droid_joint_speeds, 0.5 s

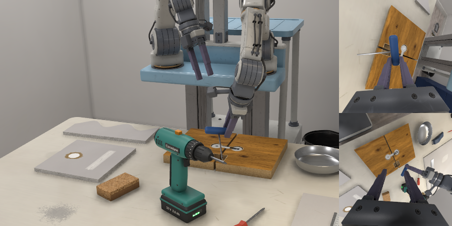R joints -36 3 123 19 33 52, 583 86 261, 21 37 -91, 45 78 43, 50. L joints 12 47 83 17 76 98, 693 198 123, -35 -37 -86, -79 -38 49, 21. Torso joints 746. Camera 1993 623 679, -85 -40 -34, -41 91 -5

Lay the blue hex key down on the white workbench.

[0.00, 0.00, 0.00, 0.00, 0.00, 0.00, 0.37, -0.09, 0.18, -0.13, -0.45, -0.77, -0.46, 1.00, 0.000]
